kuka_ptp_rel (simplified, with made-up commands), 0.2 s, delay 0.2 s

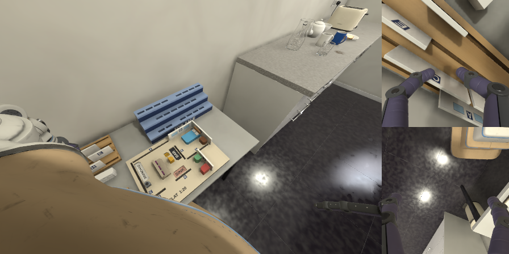R joints 127 49 -118 137 -74 16 84, 281 -301 280, 0 0 -100, 0 100 0, 126, tips 0 -74 146, 0 74 147. L joints 70 117 -114 106 -46 -9 94, 51 634 99, -2 12 -99, -96 -29 -2, 31, tips 0 24 146, 0 -24 146. Torso joints 562. Base. Head 29 52. Camera 81 38 664, 54 30 -79, 48 -88 0

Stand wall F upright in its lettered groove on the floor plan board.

L: PTP_REL {A1 1.82, A2 -0.58, A3 -4.34, A4 -12.13, A5 0.34, A6 7.33, A7 5.36}
L: GRIP(31.5)
